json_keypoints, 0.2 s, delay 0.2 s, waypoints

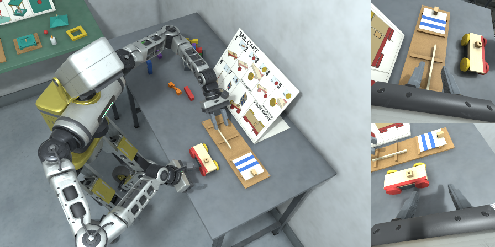R 459 -30 66, 49 51 -71, 71 -70 -1, 66. L 476 236 71, 49 -46 -74, -69 -73 0, 38. Base. Camera 614 -569 1186, -20 55 -81, 94 35 0
{"right": {"points": [399.2, -90.5, 150.5, 427.9, 0.3, 65.8, 489.1, -60.1, 65.3]}, "left": {"points": [417.6, 291.2, 160.0, 456.1, 215.0, 70.9, 495.8, 257.0, 70.9]}, "base": [0.0, 0.0, 0.000]}

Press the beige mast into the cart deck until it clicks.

{"left": {"points": [426.3, 281.8, 141.9, 464.6, 205.6, 52.7, 504.4, 247.7, 52.6]}, "base": [-0.1, 0.1, 0.000]}
